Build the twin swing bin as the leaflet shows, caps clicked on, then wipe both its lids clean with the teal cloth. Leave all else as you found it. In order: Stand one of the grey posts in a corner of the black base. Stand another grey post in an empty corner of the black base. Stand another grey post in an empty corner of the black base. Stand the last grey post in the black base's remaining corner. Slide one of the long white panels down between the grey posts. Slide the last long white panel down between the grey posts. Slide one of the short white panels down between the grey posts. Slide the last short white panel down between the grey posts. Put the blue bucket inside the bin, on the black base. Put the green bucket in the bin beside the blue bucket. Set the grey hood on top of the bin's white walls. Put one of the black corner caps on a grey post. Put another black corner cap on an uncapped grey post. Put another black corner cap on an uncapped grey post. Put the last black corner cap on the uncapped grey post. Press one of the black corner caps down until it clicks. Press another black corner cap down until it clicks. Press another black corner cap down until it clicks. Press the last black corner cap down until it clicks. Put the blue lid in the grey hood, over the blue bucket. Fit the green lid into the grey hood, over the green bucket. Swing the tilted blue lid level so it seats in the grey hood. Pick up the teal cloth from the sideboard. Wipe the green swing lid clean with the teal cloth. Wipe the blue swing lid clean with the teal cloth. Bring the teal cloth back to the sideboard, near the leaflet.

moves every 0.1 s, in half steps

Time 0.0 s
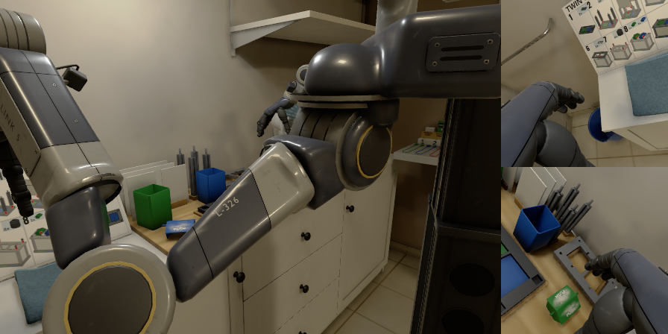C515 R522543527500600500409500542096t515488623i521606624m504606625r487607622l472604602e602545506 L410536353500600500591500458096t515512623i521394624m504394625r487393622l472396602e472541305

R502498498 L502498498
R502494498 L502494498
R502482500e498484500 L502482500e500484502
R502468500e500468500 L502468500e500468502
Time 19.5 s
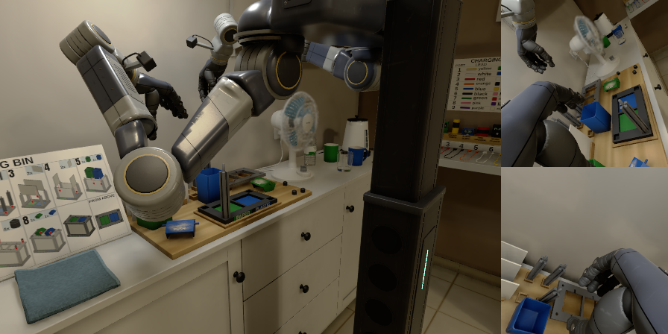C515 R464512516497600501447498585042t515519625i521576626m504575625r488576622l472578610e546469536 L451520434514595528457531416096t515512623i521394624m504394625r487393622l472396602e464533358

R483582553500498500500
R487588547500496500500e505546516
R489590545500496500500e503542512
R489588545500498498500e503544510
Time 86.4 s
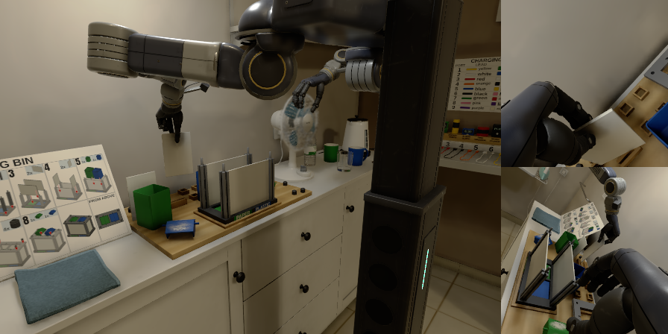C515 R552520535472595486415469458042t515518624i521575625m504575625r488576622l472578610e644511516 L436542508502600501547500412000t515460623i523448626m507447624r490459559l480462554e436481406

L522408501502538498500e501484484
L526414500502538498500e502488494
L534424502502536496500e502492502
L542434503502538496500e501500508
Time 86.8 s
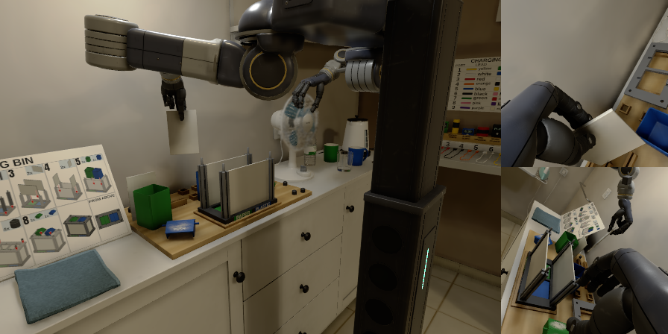C515 R552520535472595486415469458042t515518624i521575625m504575625r488576622l472578610e644511516 L443522509505600502517501402000t515460623i523448626m507447624r490459559l480462554e436478404

L553446507504538498500e499506516
L563460506504538498500e501502522
L573472507502538498500e502506528
L579480509502536498500e502510536
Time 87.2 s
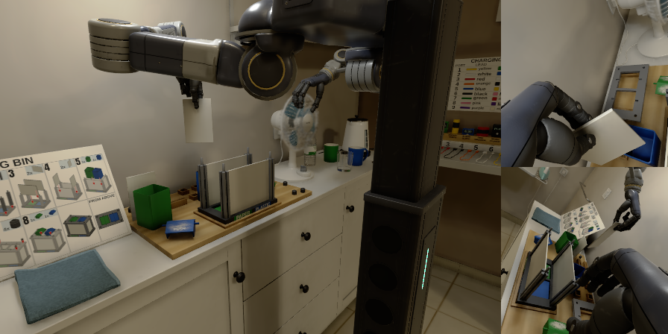C515 R552520535472595486415469458042t515518624i521575625m504575625r488576622l472578610e644511516 L458514511507600502488503401000t515460623i523448626m507447624r490459559l480462554e436478408

L587490510502536496500e503514540
L593498510502536496500e505514544
L595500510502538498500e507514548
L595500510502538498500e509516551
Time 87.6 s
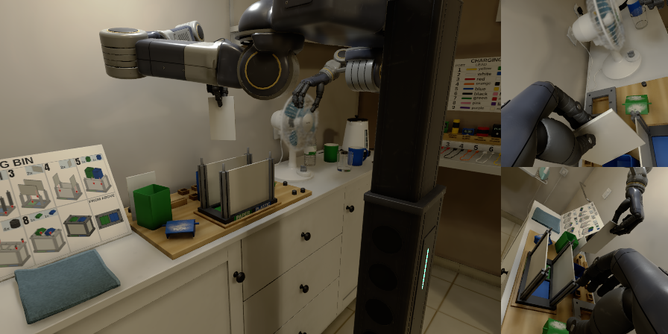C515 R552520535472595486415469458042t515518624i521575625m504575625r488576622l472578610e644511516 L478513514509600501461504408000t515460623i523448626m507447624r490459559l480462554e437481417

L593500510502536498500e514516557
L593502510502536496500e516518555
L591512510502536496500e520520559
L585524508502536498500e520526553
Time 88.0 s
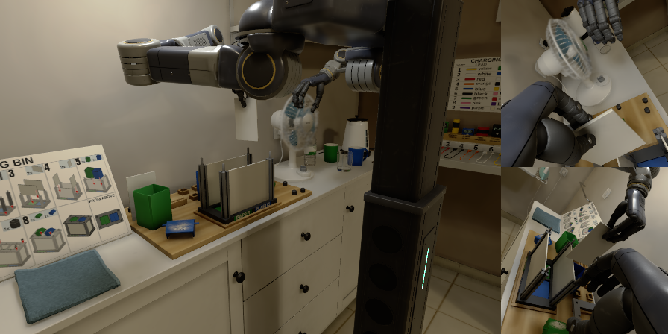C515 R552520535472595486415469458042t515518624i521575625m504575625r488576622l472578610e644511516 L496514517511599500440506420000t515460623i523448626m507447624r490459559l480462554e441484430

L560528504502526498500e517526541
L534526502502516498500e509520521
L514516499e505510510
Le502506506
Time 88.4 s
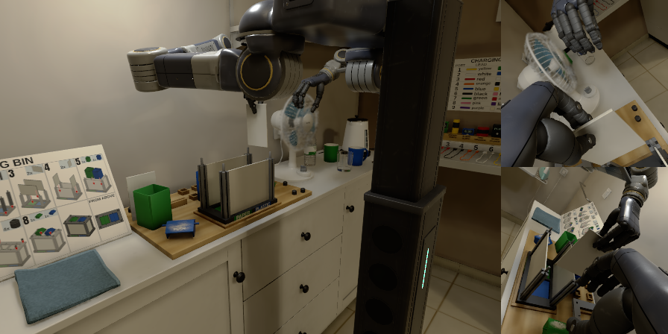C515 R552520535472595486415469458042t515518624i521575625m504575625r488576622l472578610e644511517 L505520518512599499429507430000t515460623i523448626m507447624r490459559l480462554e443488436

hold
hold
hold
hold
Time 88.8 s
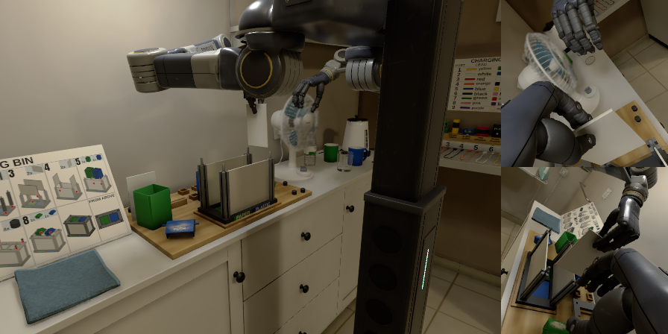C515 R552520535472595486415469458042t515518624i521575625m504575625r488576622l472578610e644511516 L505520518512599499430508429000t515460623i523448626m507447624r490459559l480462554e443489436

L500506498498496496500
L498514498496494494500
L498520498498496496500
L500520496500498498500
